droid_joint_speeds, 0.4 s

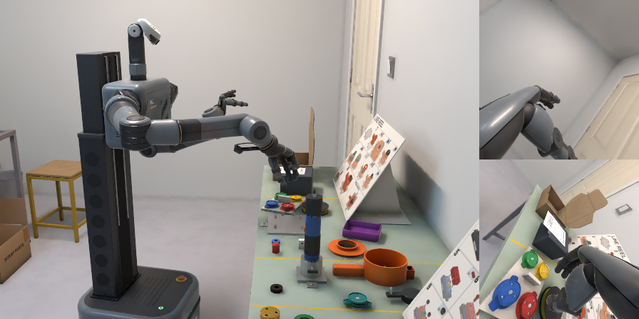R joints 54 70 -52 100 90 -46 -42, 665 -223 95, 38 -9 -92, 30 95 3, 43, tips 17 17 124, 26 77 125, 6 77 125, -13 40 67. L joints -29 14 2 139 -82 -79 148, 330 474 247, 72 69 3, 66 -68 -31, 96, tips 17 13 122, 29 -106 123, 6 -107 125, -18 -107 121. Torso joints 539. Base. Camera 867 -1695 582, -23 93 -27, 97 24 0

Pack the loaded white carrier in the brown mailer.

[-0.01, -0.02, 0.03, -0.04, 0.23, -0.17, -0.27, 0.55, 0.000, 0.000, 0.000, 0.000, 0.000, 0.000, 0.000, 0.000, 0.000, 0.000, 0.000, 0.000, 0.00, 0.00, 0.00, 0.00, 0.00, 0.00, 0.00, 0.00, 0.000, 0.000, 0.000, 0.000, 0.000, 0.000, 0.000, 0.000, 0.000, 0.000, 0.000, 0.000, 0.000, 0.000, 0.000, 0.000]
